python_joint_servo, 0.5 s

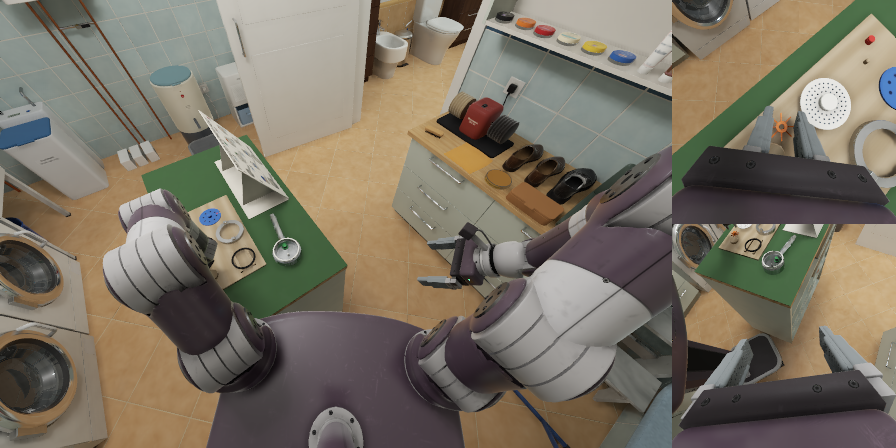R joints 44 6 25 133 55 51 16, 290 -214 292, 27 63 -73, 94 -34 5, 94. L joints 40 36 63 69 -129 26 -17, 348 525 52, 13 55 -82, 97 -25 -1, 31. Torso joints 864. Base. Camera 11 5 868, 55 3 -83, 6 -100 0
right.servo_j([0.769, 0.101, 0.429, 2.321, 0.963, 0.887, 0.277])
right.gripper.move(0.094)
left.servo_j([0.691, 0.637, 1.104, 1.197, -2.259, 0.459, -0.293])
left.gripper.move(0.031)
torso.move(0.864)
base.move(0.000, 0.000, 0.000)

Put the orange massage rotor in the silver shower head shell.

left.servo_j([0.685, 0.713, 1.112, 1.131, -2.275, 0.473, -0.270])
